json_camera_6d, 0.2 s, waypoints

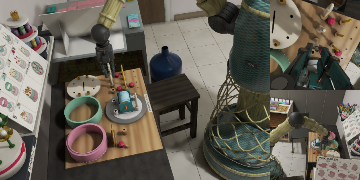R -130 -92 1525, 11 71 70, 98 -20 4, 22. Camera 1104, -11 -71 -69
{"arm": {"position": [-0.130, -0.092, 1.525], "rotation": [-0.169, -0.676, 0.717, 0.979, -0.198, 0.044], "gripper": 0.022}}

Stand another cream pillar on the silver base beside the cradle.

{"arm": {"position": [-0.129, -0.089, 1.529], "rotation": [-0.162, -0.678, 0.717, 0.981, -0.190, 0.042], "gripper": 0.022}}
